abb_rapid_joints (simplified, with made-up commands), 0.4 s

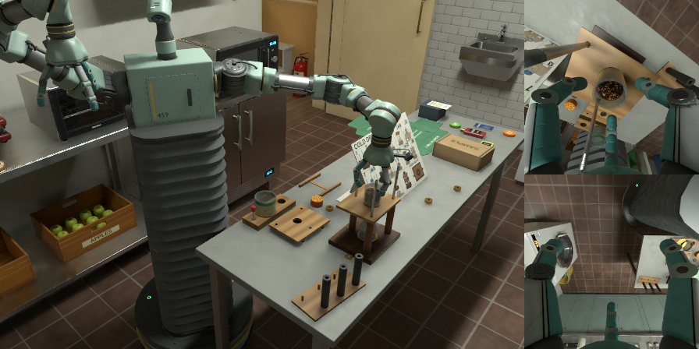R joints -30 134 69 100 -97 136 91, 364 -267 607, 0 0 -100, 0 100 0, 142, tips 0 -82 147, 71 41 147, -71 41 147. L joints 67 72 -64 76 -135 113 -35, 457 572 238, -1 0 -100, 100 -1 -1, 78, tips 0 47 146, 41 -24 147, -40 -23 147. Torso joints 486. Base. Camera 1512 -150 1001, -82 26 -51, 31 95 -1
T_ROB_R: MoveAbsJ [-29.6,133.7,68.6,100.1,-97.4,136.1,91.5], v10, fine, tool0;
T_ROB_R: g_MoveTo 142.1;
T_ROB_R: Set_thumb [0.0,-81.8,146.7];
T_ROB_R: Set_index [70.7,40.8,146.7];
T_ROB_R: Set_middle [-70.7,40.8,146.7];
T_ROB_L: MoveAbsJ [67.0,71.5,-63.7,76.0,-135.2,113.3,-35.3], v10, fine, tool0;
T_ROB_L: g_MoveTo 77.7;
T_ROB_L: Set_thumb [0.0,46.6,146.5];
T_ROB_L: Set_index [41.1,-24.1,146.8];
T_ROB_L: Set_middle [-40.2,-22.9,146.5];
Set_torso [486.2];
Set_base [0.0,0.0,0.0];

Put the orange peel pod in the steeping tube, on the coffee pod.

T_ROB_R: MoveAbsJ [-29.6,133.6,68.5,100.2,-97.4,136.1,91.4], v10, fine, tool0;
T_ROB_L: MoveAbsJ [76.8,72.2,-66.6,76.8,-139.7,124.0,-40.8], v150, fine, tool0;
T_ROB_L: g_MoveTo 78.0;
T_ROB_L: Set_thumb [0.0,46.8,146.5];
T_ROB_L: Set_index [40.8,-23.8,146.7];
T_ROB_L: Set_middle [-41.2,-23.7,146.5];
Set_base [0.1,0.0,0.0];
